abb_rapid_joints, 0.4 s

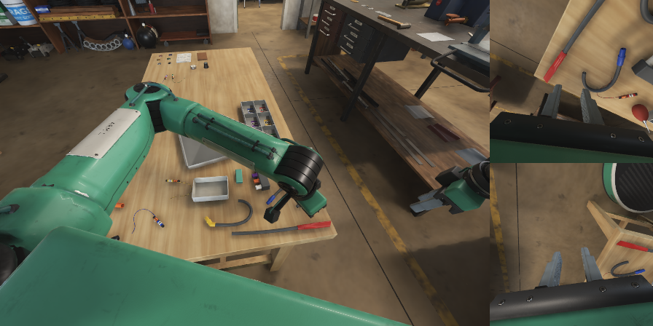R joints 61 79 -59 126 89 -82 -4, 460 -357 879, 14 18 -97, -75 66 2, 32. L joints 84 15 -93 124 64 -80 66, 410 -76 839, 24 -25 -94, 70 71 -1, 32. Torso joints 528. Base. Head 14 50. Camera 129 17 1314, 62 16 -77, 24 -97 0
T_ROB_R: MoveAbsJ [61.2,79.4,-59.3,126.0,89.0,-81.8,-3.6], vmax, fine, tool0;
T_ROB_R: g_MoveTo 32.4;
T_ROB_L: MoveAbsJ [83.6,14.9,-93.3,123.7,63.9,-80.1,66.4], vmax, fine, tool0;
T_ROB_L: g_MoveTo 31.8;
Set_torso [527.6];
Set_base [0.0,0.0,0.0];
Set_head [14.2,50.2];

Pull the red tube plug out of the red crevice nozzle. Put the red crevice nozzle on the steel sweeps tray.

T_ROB_R: MoveAbsJ [59.4,74.9,-59.6,128.6,89.7,-78.5,-14.7], vmax, fine, tool0;
T_ROB_L: MoveAbsJ [79.3,17.9,-98.0,126.5,53.7,-69.9,53.8], vmax, fine, tool0;
